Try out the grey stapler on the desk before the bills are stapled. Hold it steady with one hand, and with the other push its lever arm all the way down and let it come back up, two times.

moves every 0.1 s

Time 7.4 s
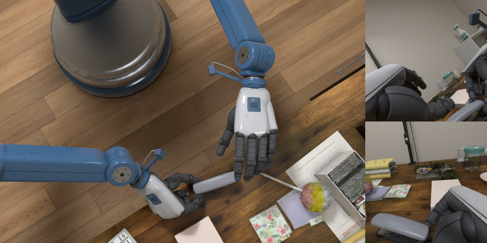C581 R511779241562576520530500405011t522543676i522589678m509562603r486557591l470556582e362688269 L541752265496572431503570572066t588428661i534336668m505345681r481365675l457379654e518763429

Rm500500495r500500496 L499498501t506412437i505450471m501424465r494424469l486449475
Rm500500496r500501497l500501497 Lt482441456r495446468l489457472
Rm500501497r499501497 Lt488476480i501490490m501488490r499485489l496484488
Lt496496497i497504505m500507506r500501500l499495495
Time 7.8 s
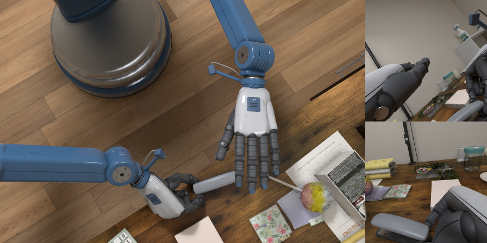C581 R511779241562576520530500405011t521543677i522589678m509562598r486558587l470557578e362688269 L541752265496572431504570572041t585356607i537301643m506288652r476301646l445332628e517763429

Rm500500499 Lt499517512i489543530m499553528r501529519l500506505
Rr500501499 Lt485536519i487592540m500618510r504585522l505542520
Lt470555513i492608524m502631459r509628480l517597503
Rm499500499 Lt453562494i498582502m503586432r509604433l521602459
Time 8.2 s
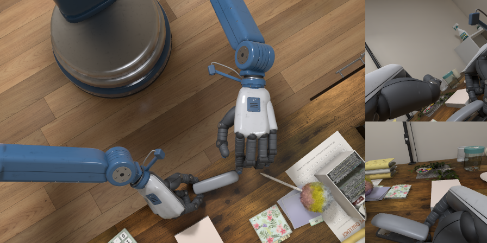C581 R511779241562576520530500405011t521543677i522589678m509562597r486558586l470557578e362688269 L541752265496572431504569572000t567391626i524389683m506410660r479395665l455384648e517763429

Lt466544491i501536496r507548430l514561438
Rt501505499 Lt480524492i500507498l508514459
Lt490506496i500503499r500500489l504500486
Ri501495499 Lt497502498m500500494l501500495
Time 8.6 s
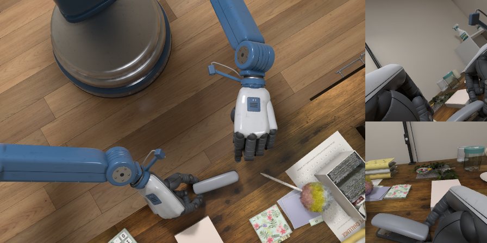C581 R511779241562576520530500405011t522543677i522589678m509563597r486558586l470557578e362688269 L541752265496572431504570572000t533437616i524431677m508438611r486443594l468445587e517763429

Rt501511498i502490498 Lt498501498l501500497
Rt501517495i502484495m500500498r500501498l500500498 L497501494
Rt502519494i502481494m501500496r500501496l500501497 L495504485t498500499i500499500
Rm501500496l501501497 L492509476
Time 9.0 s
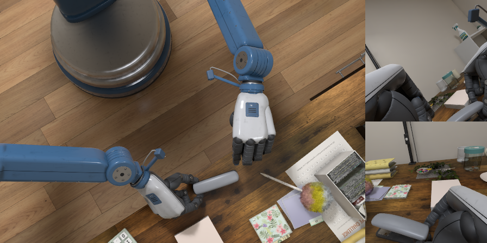C581 R511779241562576520530500405009t522545676i522588678m509563594r486559583l469558576e362688269 L540754261496572431504570572000t530438614i525434676m508438605r486443594l469445585e517763426

Rm500500496r500501496l501501497 L490513471500501499500
Rm500501497l500501497 L491517475
Rm500501497r499502498 L494520484499500500500i499498501
L496521493499500500500
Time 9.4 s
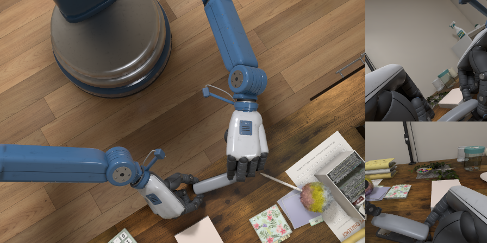C581 R511779241562576520531500405010t522545676i522588678m510564590r486561580l469559573e362688269 L537762251495572431505569572000t530438614i525434676m508438605r486443594l469445585e516761419

L498519499i500497501
L500517502e500500500
L500517502i500499500e499500500
L499515501i500502499e500500499
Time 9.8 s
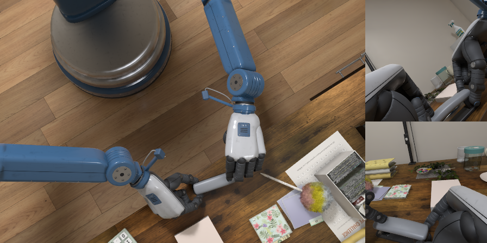C581 R511779241562576520530500405010t521545676i522588678m510564589r485561580l469559573e362688269 L537769251496571430505570571000t530438614i524431677m508438605r486443594l469445585e516762420

R500499501500499500500 L498514500
L498510500i500501500
Li501504499
Li500503499
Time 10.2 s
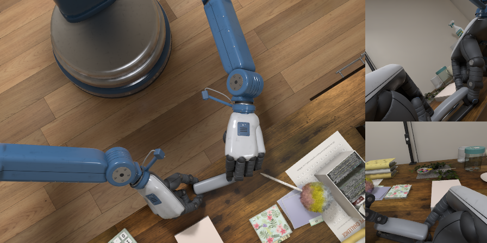C581 R511779241562576520531500405010t522545676i522588678m510564589r485561580l469559573e362688269 L537770251496571430505571571000t530438614i524430677m508438605r486443594l469445585e516762420

hold
Li501504499
L497503499
L497496499i501505498
L497488499
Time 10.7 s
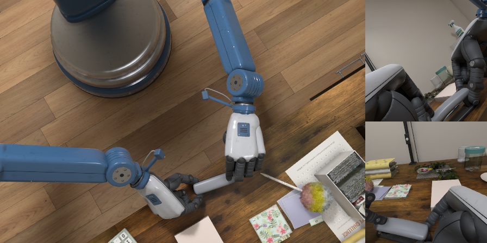C581 R511779241562576520531500405010t522545676i522588678m510564589r485561580l469559573e362688269 L537769251496571430505570571000t530438614i525434676m508438605r486443594l469445585e516762420

L498482500i500502499
R499498501 L498482501
L499485501
L500491501
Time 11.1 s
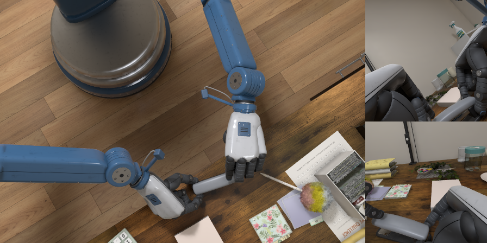C581 R511779241562576520531500405010t522545676i522588678m510564589r485561580l469559573e362688269 L537763251496572430505570572000t530438614i525436675m508438605r486443594l469445585e516762419

L500497501i500498501
L500505501
L500511501
R500499501 L500514501i499497501
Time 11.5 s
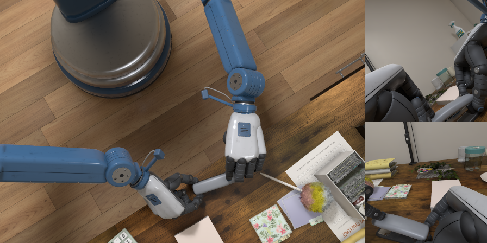C581 R511779241562576520531500405010t522545676i522588678m510564589r485561580l469559573e362688269 L537766251496572430505570572000t530438614i525434676m508438605r486443594l469445585e516762419

L499515501
L499514501
L499513501
L498509500
